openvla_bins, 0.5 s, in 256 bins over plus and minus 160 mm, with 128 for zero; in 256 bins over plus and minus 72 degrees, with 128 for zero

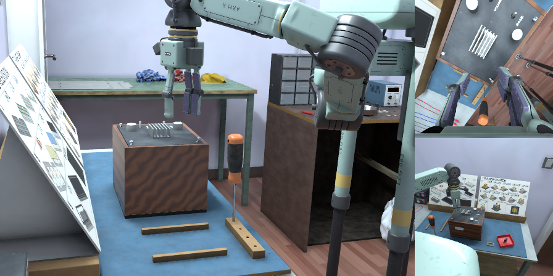R -59 -66 1104, -4 97 24, 68 -14 72, 56. Base. Camera 441, 4 -97 -24

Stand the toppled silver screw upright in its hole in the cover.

199 144 67 131 53 109 120 128 128 128
